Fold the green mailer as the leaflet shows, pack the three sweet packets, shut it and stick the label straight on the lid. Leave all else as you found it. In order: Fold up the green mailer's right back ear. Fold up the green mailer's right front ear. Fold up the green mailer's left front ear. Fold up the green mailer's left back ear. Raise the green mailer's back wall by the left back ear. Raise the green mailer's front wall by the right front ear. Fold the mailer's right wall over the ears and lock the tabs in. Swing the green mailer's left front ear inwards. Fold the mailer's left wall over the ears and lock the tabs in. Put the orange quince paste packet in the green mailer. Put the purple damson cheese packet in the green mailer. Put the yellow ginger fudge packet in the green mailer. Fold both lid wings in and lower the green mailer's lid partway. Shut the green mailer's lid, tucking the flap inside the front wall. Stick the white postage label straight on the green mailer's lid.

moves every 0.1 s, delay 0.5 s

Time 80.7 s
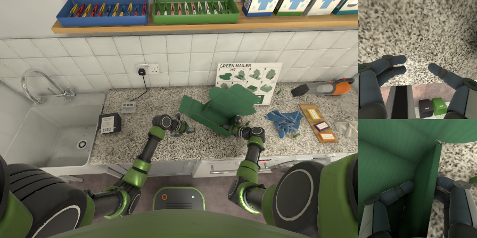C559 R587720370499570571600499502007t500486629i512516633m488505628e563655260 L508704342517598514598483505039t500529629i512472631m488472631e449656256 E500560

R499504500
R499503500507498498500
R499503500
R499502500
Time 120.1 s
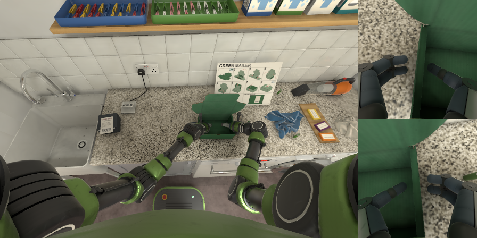C560 R586714368501579561600500499038t500471629i512527630m488527630e561655259 L532714366497580560600500504037t500528629i512473631m488474630e461652266 E500560

R542484475479500498500 L419476476501517511500
R546489477484504496500 L417479478501518512500
R547492479489508495500 L417480478501519513500
R547494480493511493500 L416481479501520513500
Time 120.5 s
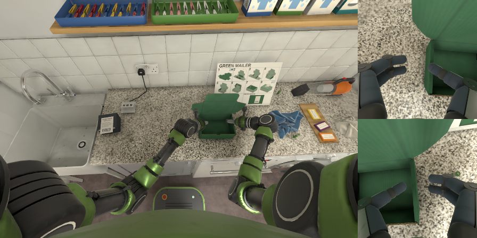C560 R589700364500585553600500500040t500471629i512528630m488528630e562655260 L520695359499580560600501500039t500528629i512472631m488472630e451655257 E500560

R545494481495511492500 L416482479502520513500
R532496486496508494500 L415483480502520513500
R518497492 L415484481502520513500
L415484481505518514500
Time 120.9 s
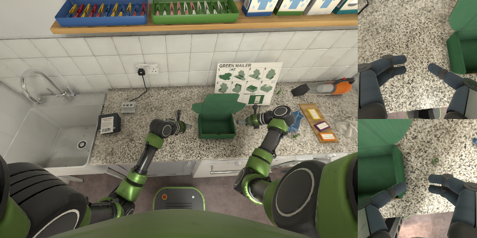C560 R602694356502594533600498500040t500471629i512528630m488528630e569653267 L495686351501580560598512483039t500528629i512472631m488472630e442656243 E500560

L415484481509515514500
R499500499500500499500 L415484480513512516500
L420486479516509518500
R499499498 L443490484513506514500
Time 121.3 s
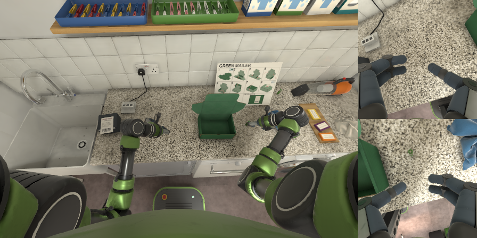C560 R617692350512596526599491489040t500471629i512528630m488528630e573652269 L467679345504579562589525462039t500528629i512472631m488472630e443655235 E500560

L468495490
hold
hold
L498500500500499501500
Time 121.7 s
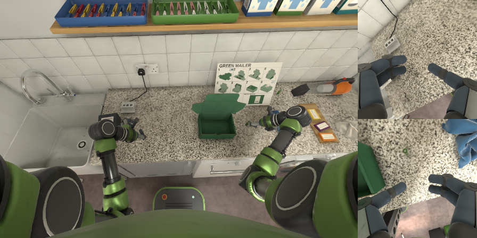C560 R619692349513596524599489488040t500471629i512528630m488528630e573652269 L440674339505573568575542449039t500528629i512472631m488472631e448655233 E500560

hold
hold
hold
hold
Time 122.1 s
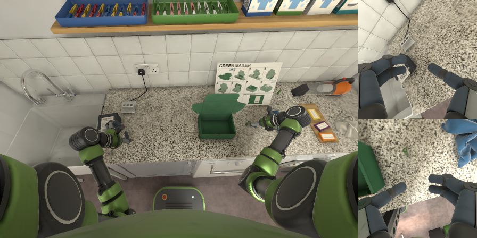C560 R618692349514596524599489488040t500471629i512528630m488528630e573652269 L426671336501565576567556451039t500528629i512472631m488472630e453654232 E500560

hold
L498500498
hold
L498499498
